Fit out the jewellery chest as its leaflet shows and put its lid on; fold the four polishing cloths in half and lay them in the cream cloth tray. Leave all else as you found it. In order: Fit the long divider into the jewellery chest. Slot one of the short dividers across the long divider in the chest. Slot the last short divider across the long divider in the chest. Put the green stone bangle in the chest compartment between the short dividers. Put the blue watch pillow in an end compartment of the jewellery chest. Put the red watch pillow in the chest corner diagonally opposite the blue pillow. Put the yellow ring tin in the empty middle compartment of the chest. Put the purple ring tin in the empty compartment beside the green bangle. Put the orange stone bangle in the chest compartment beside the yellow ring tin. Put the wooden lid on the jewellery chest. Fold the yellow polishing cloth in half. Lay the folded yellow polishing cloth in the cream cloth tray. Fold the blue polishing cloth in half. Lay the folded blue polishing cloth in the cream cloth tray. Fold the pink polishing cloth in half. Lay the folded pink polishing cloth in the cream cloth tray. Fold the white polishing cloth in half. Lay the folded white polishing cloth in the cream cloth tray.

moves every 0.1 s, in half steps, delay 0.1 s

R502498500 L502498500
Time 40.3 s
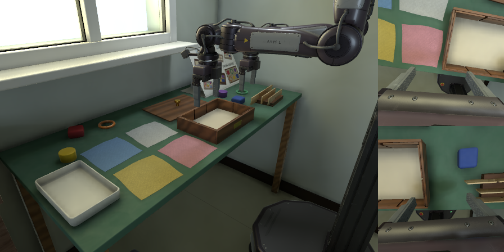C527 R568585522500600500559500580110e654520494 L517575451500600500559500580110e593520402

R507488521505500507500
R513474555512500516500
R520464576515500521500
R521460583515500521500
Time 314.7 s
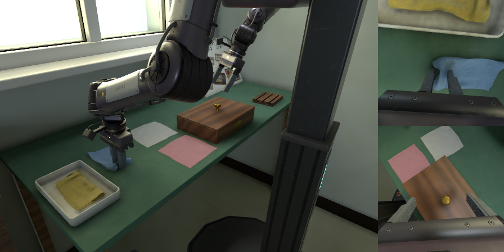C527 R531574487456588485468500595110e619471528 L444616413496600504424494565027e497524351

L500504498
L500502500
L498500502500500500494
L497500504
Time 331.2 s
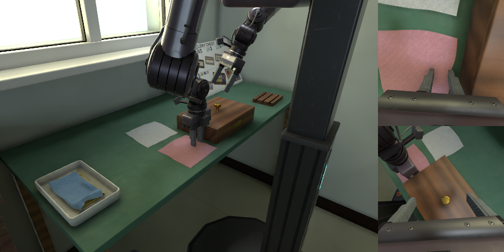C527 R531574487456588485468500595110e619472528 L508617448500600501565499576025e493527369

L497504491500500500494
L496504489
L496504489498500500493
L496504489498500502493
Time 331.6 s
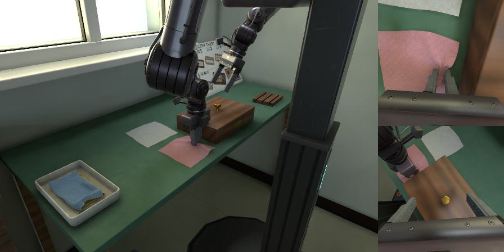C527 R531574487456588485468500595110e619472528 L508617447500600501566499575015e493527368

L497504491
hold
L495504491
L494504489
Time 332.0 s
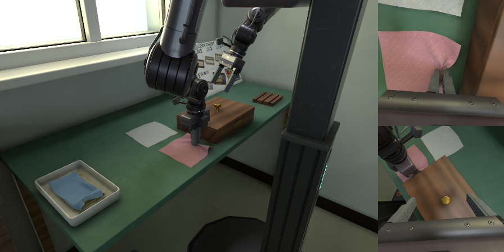C527 R531574487456588485468500595110e619472528 L507617447500600500566500575007e493527368

L494504489
hold
hold
hold
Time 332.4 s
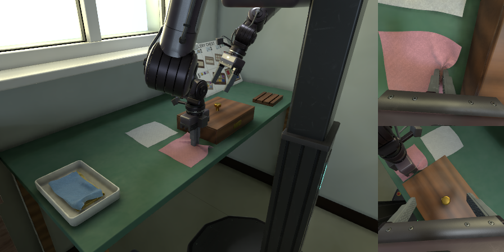C527 R531574487456588485468500595110e619472528 L506617446500600501566500575007e492527367

L496492489
L492482485
L492476487500500500495
L490476486
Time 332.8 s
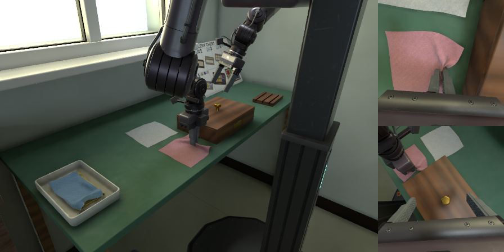C527 R531574487456588485468500595110e619472528 L505614444500600500566500576006e493527365

L490478484
L488478486
L488478484
L487478484
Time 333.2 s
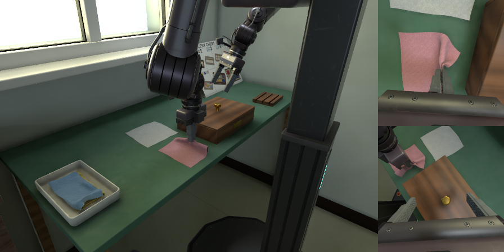C527 R531574487456588485468500595110e619471528 L503609442500600500566500576003e494526361

L488480484
L488480484
L488478484
L488480484
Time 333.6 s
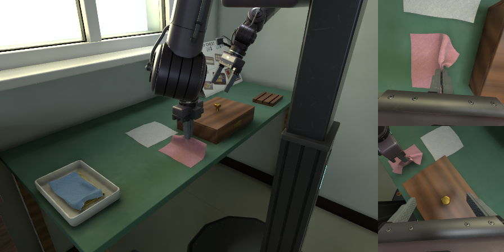C527 R531574487456588485468500595110e619471528 L500605438500600500566500576003e496526358

L488492484507500495500
L488504484514500488500e477486468
L487510484516500487500
L487510484516500487500
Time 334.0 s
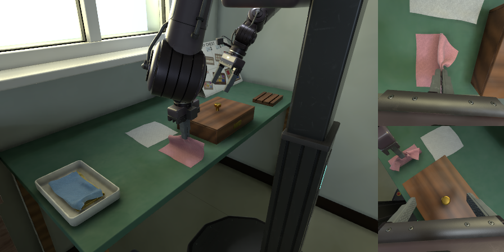C527 R531574487456588485468500595110e619472528 L497604435505600506565492575003e495524352

L488512484516500487500
L490514484514500486500
L492516487514500488500
L492516489514500488500
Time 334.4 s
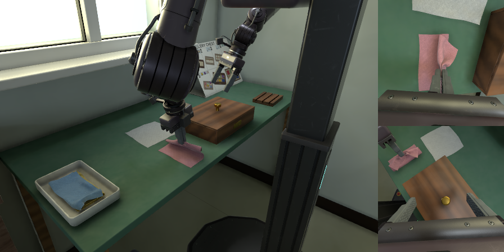C527 R531574487456588485468500595110e619472528 L495607432515597518564477574003e492521345

L492518489514500488500
L492520489514500488500
L496520489514500488500
L495518491512498490500
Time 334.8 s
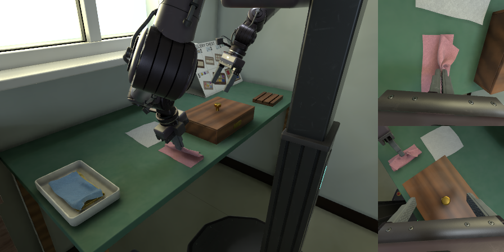C527 R531574487456588485468500595110e619472528 L493611430524593527561463570003e491518342

L497512495507498495500
L500504498504500499500
hold
hold
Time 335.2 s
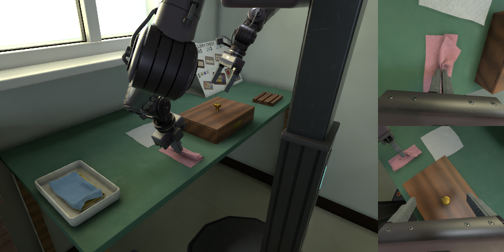C527 R531574487456588485468500595110e619472528 L493613430527591532559458569003e491518341

L504498501
L506498503
L507500505
L505500505500500500518
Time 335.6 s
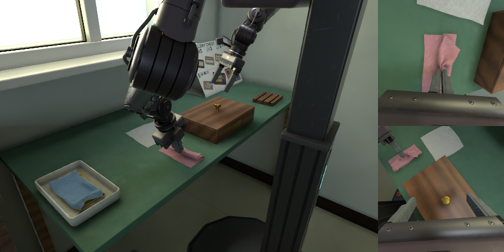C527 R531574487456588485468500595110e619472528 L493613430527591532559458569003e491518341

L504496503
hold
L499496496
hold
